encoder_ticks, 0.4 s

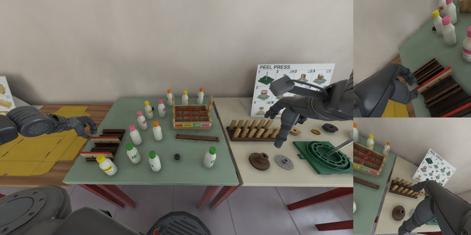R joints 137 47 -112 126 84 -74 78, 420 -155 241, 0 0 -100, 100 0 0, 96, tips 15 -12 123, 24 105 124, 6 106 125, -10 40 66, -21 39 59. L joints 65 123 -79 125 73 -37 36, 276 536 84, 1 0 -100, -94 -33 0, 16, tips 15 -32 125, 24 -63 125, 7 -62 125, -10 -40 66, -21 -39 59. Torso joints 270. Base. Camera 98 31 514, 67 27 -69, 35 -94 -2
3612,2588,779,3478,3005,1208,2938,96,15,-12,123,24,105,124,6,106,125,-10,40,66,-21,39,59,2787,3448,1149,3471,2882,1623,2454,16,15,-32,125,24,-63,125,7,-62,125,-10,-40,66,-21,-39,59,270,0,0,2048

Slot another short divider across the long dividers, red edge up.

3612,2587,779,3478,3005,1208,2938,96,15,-12,123,23,106,124,6,106,125,-10,41,66,-21,39,59,2786,3444,1152,3472,2878,1620,2459,16,15,-32,125,24,-63,125,7,-62,125,-10,-40,66,-21,-39,59,270,0,0,2048
